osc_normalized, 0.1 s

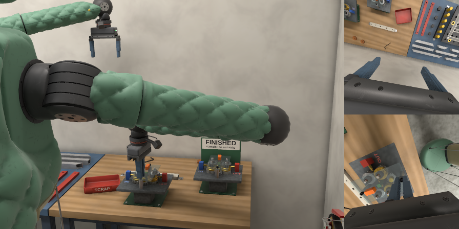R 532 -263 131, 0 0 -100, -99 17 0, 9. L 900 -16 539, 0 0 -100, 0 100 0, 110. Base. Camera -766 -657 718, 95 19 -26, 19 -98 -3

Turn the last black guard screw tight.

[-0.003, 0.002, -0.001, 0.000, 0.000, -0.321, 1.00, 0.000, 0.000, 0.000, 0.000, 0.000, 0.000, -1.00, 0.000, 0.000, 0.000]
